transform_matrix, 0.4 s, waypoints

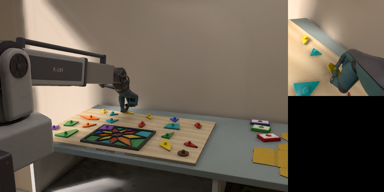R 816 133 46, 0 0 -100, 99 10 0, 0, tips 18 36 104, 19 58 104, 6 33 76, -8 29 69, -17 31 61. Base. Camera -396 -684 489, 83 49 -24, 51 -86 0
matrix: -0.104 0.995 0.005 0.816 0.995 0.104 0.001 0.133 0.001 0.005 -1.000 0.046; gripper: 0.000; thumb: 0.018 0.036 0.104; index: 0.019 0.058 0.104; middle: 0.006 0.033 0.076; ring: -0.008 0.029 0.069; little: -0.017 0.031 0.061
base: 0.000 0.000 0.000

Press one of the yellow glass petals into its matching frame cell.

matrix: 0.342 0.940 0.002 0.750 0.940 -0.342 0.002 0.114 0.003 0.001 -1.000 0.064; thumb: 0.018 0.037 0.102; index: 0.020 0.055 0.102; ring: -0.008 0.029 0.067; little: -0.016 0.031 0.062
base: 0.000 -0.001 0.000
